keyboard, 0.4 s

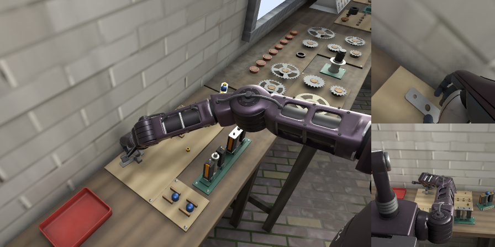R -169 656 514, 0 100 0, -69 0 72, 21, tips 13 16 91, 14 63 92, 5 36 62, -8 33 55, -18 33 50. Base. Camera 1536, 0 70 71, 100 -1 0

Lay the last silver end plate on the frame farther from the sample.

> f12 s1
